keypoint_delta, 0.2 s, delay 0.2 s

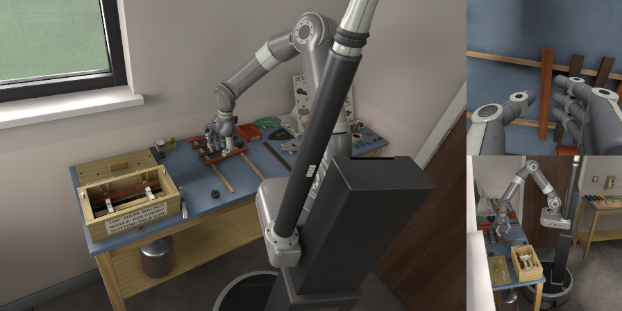R 33 796 1003, 0 100 0, -59 0 81, 27, tips 0 -27 176, 30 25 178, 0 24 178, -30 25 178. Base. Camera 866, 7 63 77, 99 -11 0

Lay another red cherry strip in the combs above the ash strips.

R502501503504499497499499504t500500500i500500500m500500500r500500500 B500500500
